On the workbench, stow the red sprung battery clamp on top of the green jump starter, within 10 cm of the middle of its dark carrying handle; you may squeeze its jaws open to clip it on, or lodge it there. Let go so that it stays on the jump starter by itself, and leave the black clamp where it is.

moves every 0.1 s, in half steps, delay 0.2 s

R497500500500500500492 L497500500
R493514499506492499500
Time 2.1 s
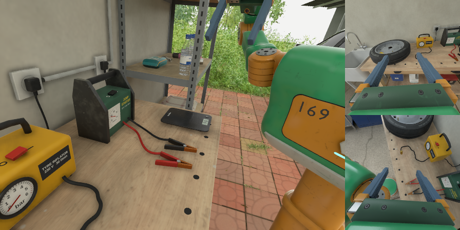C526 R530503355466577445418504557080e563498415 L576516231402517514515505599080e642541256

R484532497513482500500
R473556495521468499500
R463578495530458499500
R460592498531450500500
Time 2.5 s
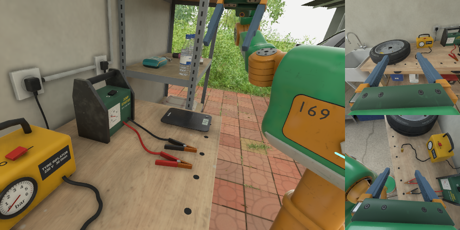C526 R528507355471580448413501549072e560499415 L576516231402516514515505599080e642541256

R459598502533446501500
R461600507532446503500e442528491
R465602510530446504500e467520493
R469602516527446505500e481516498
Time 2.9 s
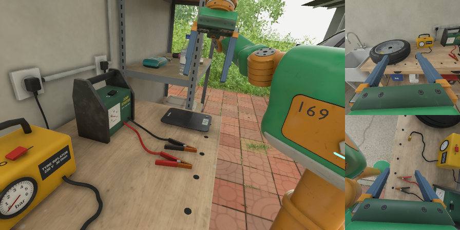C526 R520526354489591459401494514072e544504415 L576516231402517514515505599080e642541256

R471600520526448506500e487506497
R470600524523448506500e488502495 L502500501
R471598528522448508500e487504494
R473600532519446508500e488508495
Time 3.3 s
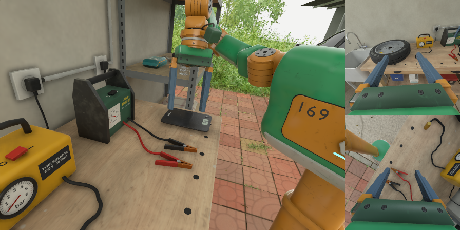C526 R514548357500597475404493473072e538507413 L576516230402517514515505599080e642541256

R476598535519446508500
R477598538518446510500
R477598541516444508500
R478588542515448507500
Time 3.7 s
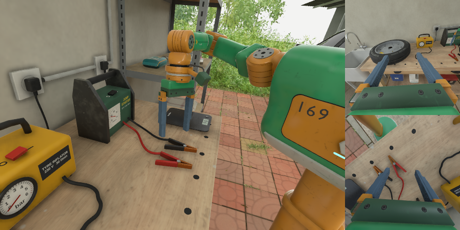C526 R508569363503599488422495438072e535509413 L576516231402517514515505599080e642541256

R481576539512454507500
R486558533508464506500
R490542525506472505500
R493526515505484504500
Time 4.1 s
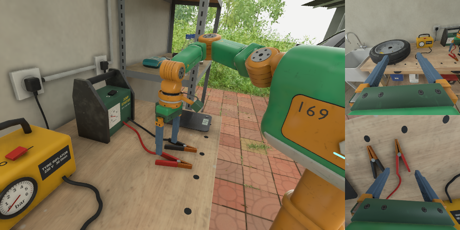C526 R504586370502600498449499414072e532511411 L576516231402517514515505599080e642541256

R498512506
R499502502502498501500
hold
R502500501500500500500
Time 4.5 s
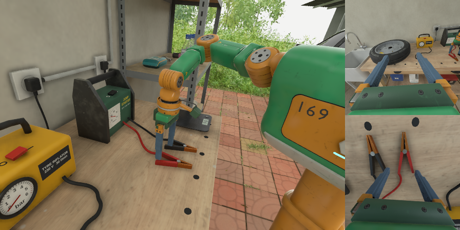C526 R503591373500600500458500409072e531512411 L576516231402517514515505599080e642541256

R496504499
R487510494500498500500
R484518492
R488526495500498500500
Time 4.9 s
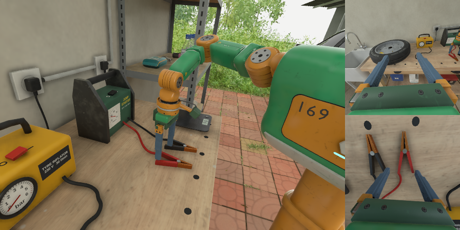C526 R502592372500600500458500409072e531513411 L576516231402517514515505599080e642541256

R493526499
R497522500
R500514500
hold
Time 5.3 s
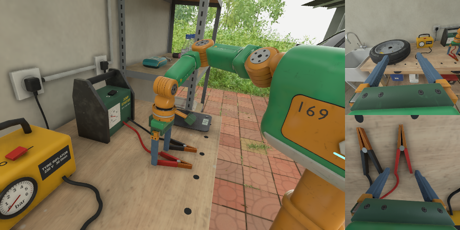C526 R500597371500600500460500409072e528516409 L576516230402517514515505599080e642541256

hold
R500500500500500500460
R500500500500500500460
R502500501500500500460
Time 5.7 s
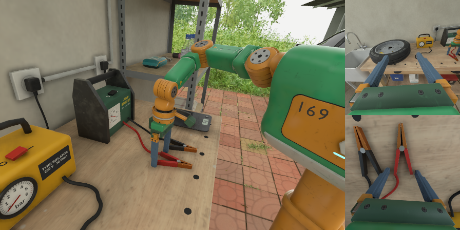C526 R500598371500600500459500409068e527517409 L576516231402517514515505599080e642541256

R503500500500498500490
R503500497500498500490
R504500495500500500490
R503500497500500500490
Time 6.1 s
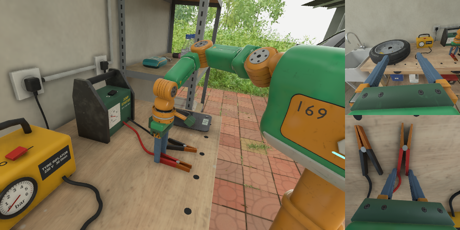C526 R500598372500600500460500408033e528517409 L575515231402517514515505599080e642541256

R503500497498500499490
R503500497498498499490
R504500495500498500490
R504500495500500500490
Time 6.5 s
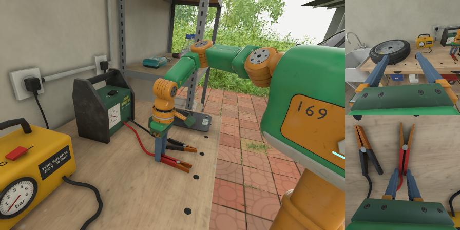C526 R500598372500600500459500409021e528517409 L576516231402517514515505599080e642541257

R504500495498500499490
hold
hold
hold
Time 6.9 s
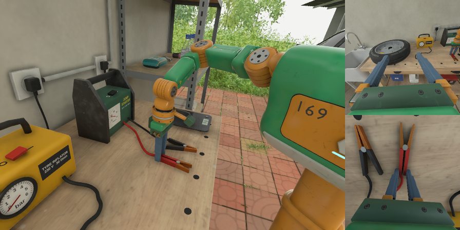C526 R500598372500600500459500409020e528517409 L576516231402517514515505599080e642541257

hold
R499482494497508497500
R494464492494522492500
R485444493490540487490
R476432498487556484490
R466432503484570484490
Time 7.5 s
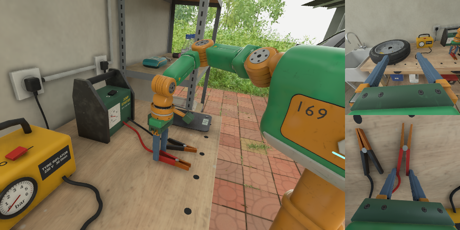C526 R499594371502600498453500412042e528516409 L576516231402517514515505599080e642541256

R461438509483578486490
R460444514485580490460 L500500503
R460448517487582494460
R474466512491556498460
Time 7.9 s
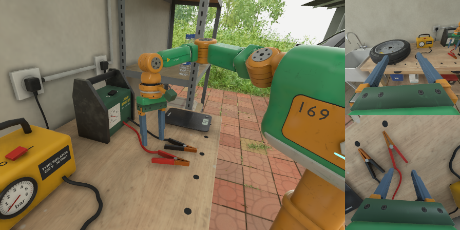C526 R492580371510598484418499443047e528514409 L576516230402517514515505599080e642541256

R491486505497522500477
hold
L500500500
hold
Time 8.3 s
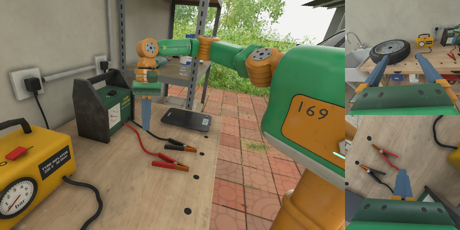C526 R487573374505597475402500479000e530512410 L576516231402517514515505599080e642541256

R503502500500498500540
R510508498503486503540
R519516495509470505540
R529526493514454509538
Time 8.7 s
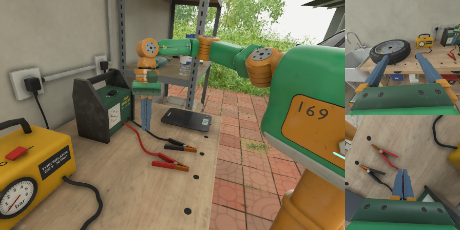C526 R487573374505597475402499479013e530512410 L576516231402517514515505599080e642541256

R535532490515442510500
R539534488517436511500
R539534491515434510500
R535530492514442509500
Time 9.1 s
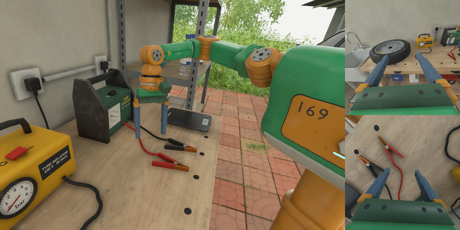C526 R492578372505599485413497450072e530512411 L576516231402517514515505599080e642541256

R529526493512452507500
R521518494509464505500
R514512496506474502500
R507506498502486501500
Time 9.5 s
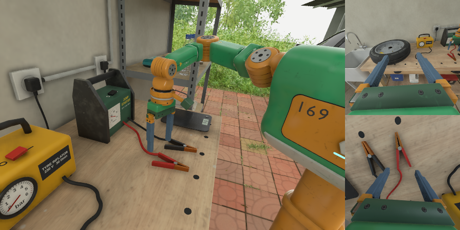C526 R499584370501600497442499419072e530513410 L576516230402517514515505599080e642541256

hold
R502500501
hold
R499502502
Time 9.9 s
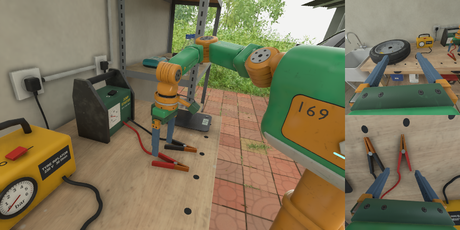C526 R501586370500600500452500412072e530513410 L576516230402517514515505599080e642541256

R492512501
R486522501
R486530501500498500500
R490536502
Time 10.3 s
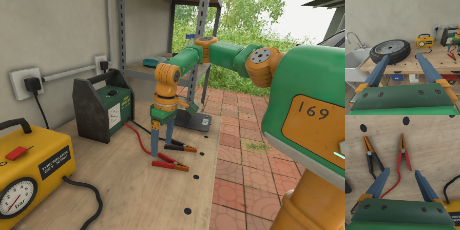C526 R500588370500600500452500412072e529513410 L576516230402517514515505599080e642541256

R494536501
R499532502
R500524500
R500516500
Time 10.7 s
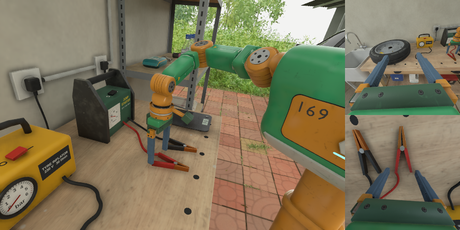C526 R498595370500600500453500412072e527517409 L576516230402517514515505599080e642541256

R500508500
R502504501
hold
hold
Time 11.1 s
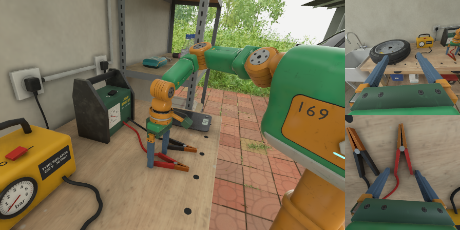C526 R498598370500600500453500412072e526518408 L576516230402517514515505599080e642541256

R500500500500500500460
R500500500500500500460
R500500500500500500460
R501500498500498500490
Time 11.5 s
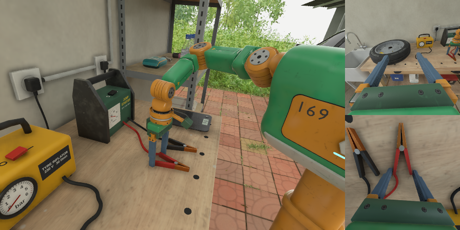C526 R498598370500600500453500412048e526518408 L576516230402517514515505599080e642541256

R503500497500498500490
R503500497500500500490
R503500497500500500490
R503500497500500500490
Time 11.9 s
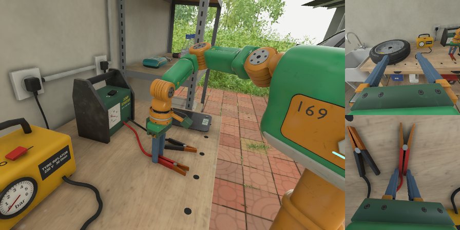C526 R498598370500600500453500412020e526518408 L576516231402517514515505599080e642541256

R503500497500500500490
R504500495500498500490
R504500495500498500490
R504500495498498499490
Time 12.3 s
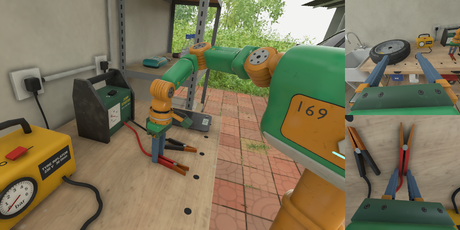C526 R498598371500600500453500412021e526518408 L576516231402517514515505599080e642541256

R503500497498500499490
R502500494500500500490
R502500494
L503502497
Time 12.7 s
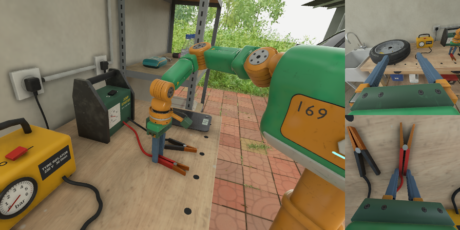C526 R498598371500600500453500412020e526518408 L576516231402517514515505599080e642541256

hold
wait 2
R498480496495508496500
R493460496494522492500
R483438496487542487500
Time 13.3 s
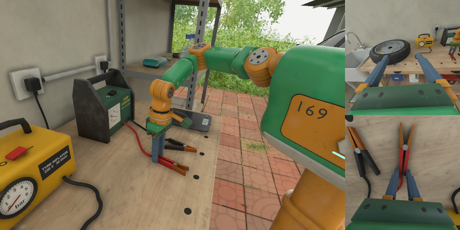C526 R498598370500600500453500412020e526519408 L576516231402517514515505599080e642541256

R474426497483560483500
R466426503480576483500
R461432509482584488500
R459436518484588492500
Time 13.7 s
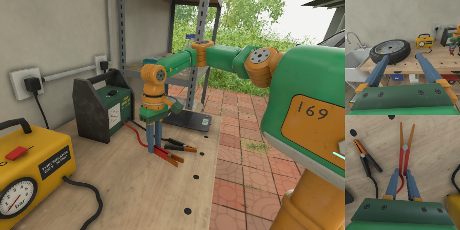C526 R494587370508599491430499429020e527516409 L576516230402517514515505599080e642541256

R461440525487590497500
R465444533492592501500
R470448540496590502500
R476456542499590502500e531478513
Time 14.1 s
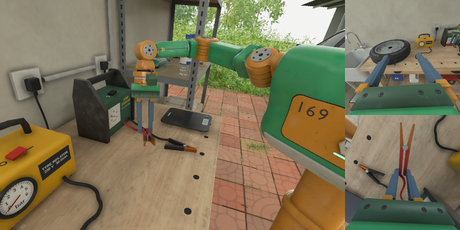C526 R486573373504597474401500484020e530512410 L576516230402517514515505599080e642541256

R481464542500590500500
R488470542501590498500
R493476543503590497500
R495480540504590495500
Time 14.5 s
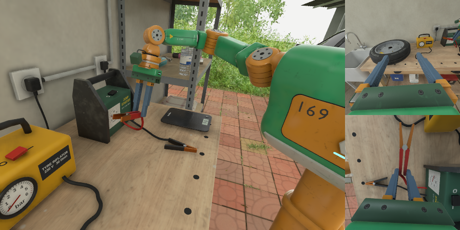C526 R480563381486596475412499548020e537507413 L576516230402517514515505599080e642541257

R498486537506592492500
R495490535505590488500
R486494533503590487500
R470496530503578487500
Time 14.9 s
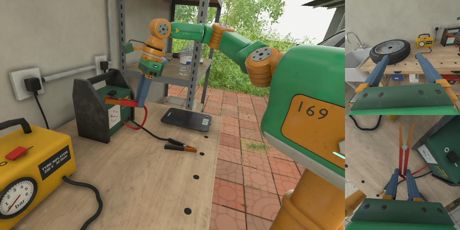C526 R478559390478597490459500591020e539503413 L576516231402517514515505599080e642541257

R457498527500560490500
R458502520499540492500
R467504512499520494500e439564457
R483502502
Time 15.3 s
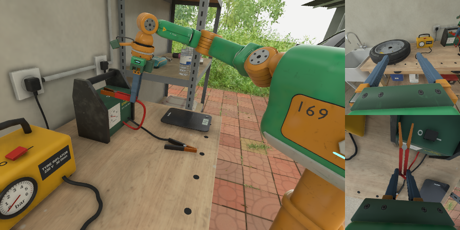C526 R471558396484599502513500599020e528511409 L576516230402517514515505599080e642541257

R497498500503502500500
hold
hold
hold
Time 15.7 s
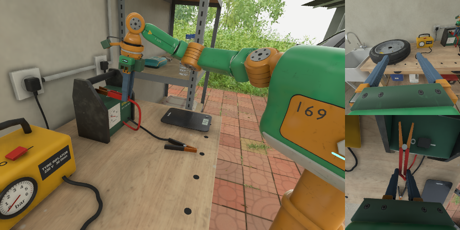C526 R466559398487599503522500598020e521519404 L575516230402517514515505599080e642541257

R490502502
R476504504500502500500
R464504506500502503500
R458502510502502507500
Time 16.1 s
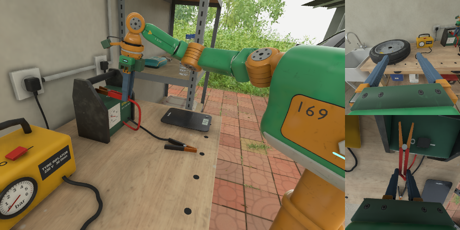C526 R465559398487599503522500598020e520520403 L576516230402517514515505599080e642541256

R460500511502500510500
R464498512504498511500
R471496510504498511500
R479496506504498511500
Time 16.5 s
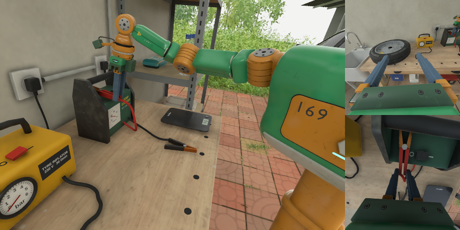C526 R457559400483599503523501597020e514520396 L575516230402517514515505599080e642541257

R491498505
hold
hold
R503498500
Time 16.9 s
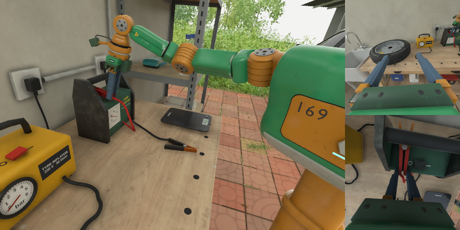C526 R452559401477597505521500598020e513520395 L576516230402517514515505599080e642541257

hold
R503500500500500500538
hold
hold
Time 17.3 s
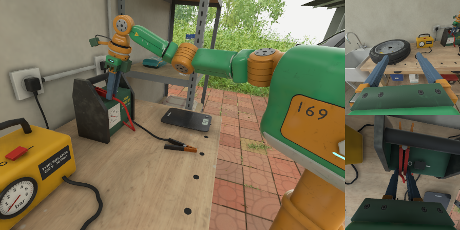C526 R451559401477597505521500598020e513520395 L575516230402517514515505599080e642541257

hold
R503498500
R506486499
R510472498
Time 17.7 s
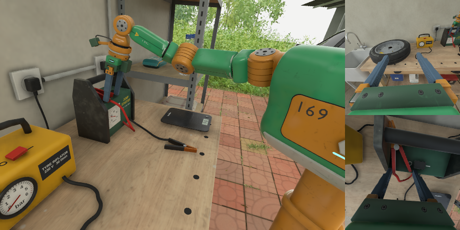C526 R452559401477597505521500598058e513520395 L576516230402517514515505599080e642541256

R517456496502500504500
R522446495504500511500
R527444496506500521500
R531448497508500528500
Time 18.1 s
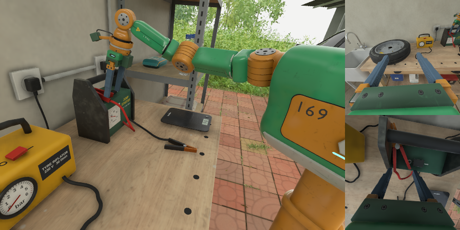C526 R453554401475597506521500598058e514519396 L575516230402517514515505599080e642541256

R535452492510500532500
R541460485509498530500
R549472478507498526500e607400537
R553484479504498524500
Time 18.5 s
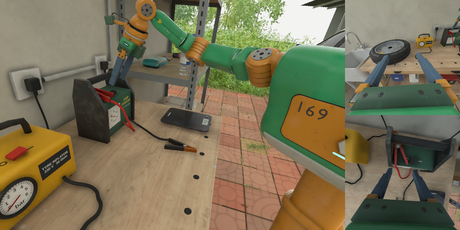C526 R459543400458590512522497597058e526513408 L575516231402517514515505599080e642541256

R547492484502498520500
R539496488501500514500
R521500494501500506500
hold
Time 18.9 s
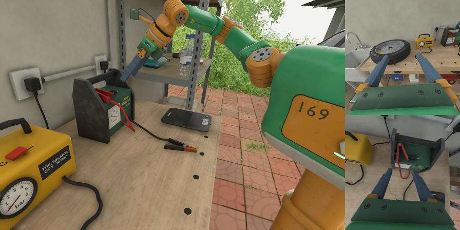C526 R469539396442580516522496597058e546498414 L576516230402517514515505599080e642541256

hold
R498502499500500500500
hold
hold
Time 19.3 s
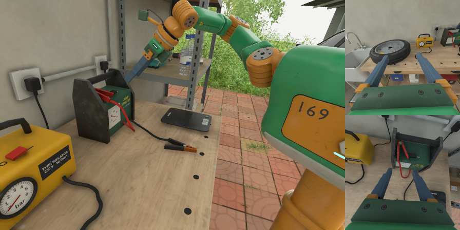C526 R472539395440578516522497597058e550498414 L576516230402517514515505599080e642541256

hold
hold
hold
R500500500
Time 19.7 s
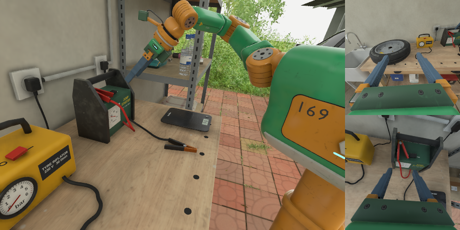C526 R472539395440578517522497597058e550497414 L576516230402517514515505599080e642541256

hold
hold
hold
hold
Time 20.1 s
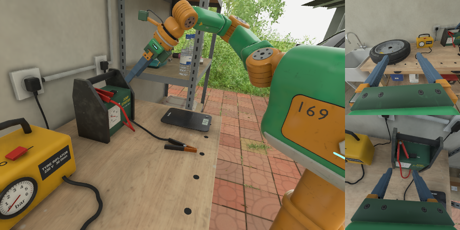C526 R472539395440578517522497597058e550497414 L576516230402517514515505599080e642541256

hold
hold
hold
hold
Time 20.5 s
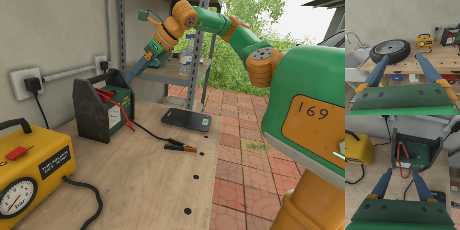C526 R472539395440578517522497597058e550497414 L576516230402517514515505599080e642541256

done
